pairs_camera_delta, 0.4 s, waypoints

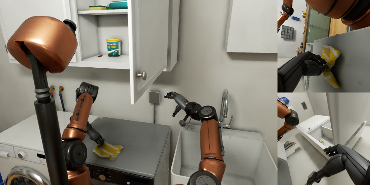R 153 64 960, -42 32 85, -34 -92 19, 81, tips 13 -11 103, 18 89 104, 3 89 106, -11 90 102. L -256 330 1271, 28 75 60, -77 -20 61, 0, tips 14 -45 102, 18 -57 105, 3 -52 105, -10 -51 102. Camera 1629, -2 -94 -33

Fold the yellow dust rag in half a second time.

R: position x=+0 y=+0 z=+0 thumb thumb_x=+0 thumb_y=+0 thumb_z=+0 index index_x=+0 index_y=+1 index_z=+0 middle middle_x=+0 middle_y=+0 middle_z=+0 ring ring_x=+0 ring_y=+0 ring_z=+0 | L: position x=-25 y=+15 z=+9 rotation rx=-1.5 ry=-0.2 rz=+0.7 thumb thumb_x=+0 thumb_y=-7 thumb_z=-3 index index_x=+0 index_y=+5 index_z=-1 middle middle_x=+0 middle_y=+2 middle_z=-1 ring ring_x=+0 ring_y=+0 ring_z=+0
